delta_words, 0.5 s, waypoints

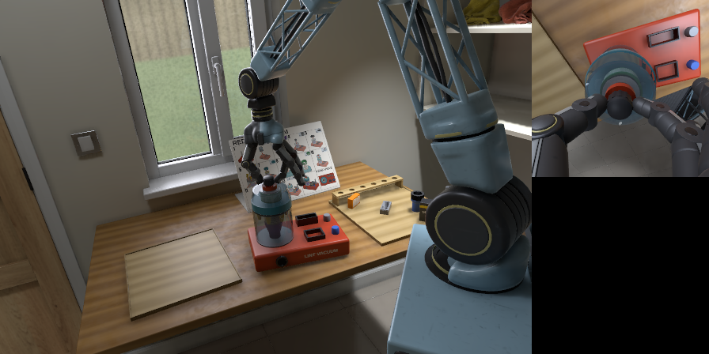R -36 428 985, -1 100 0, 99 1 -15, 29, tips 0 -28 176, 30 94 176, 0 25 178, -30 98 176. Base. Camera 699, -4 40 92, 99 10 0

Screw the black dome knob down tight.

R right 1 ccw 14 open 10t500494500i500509496m500506500r500507496 B500500500
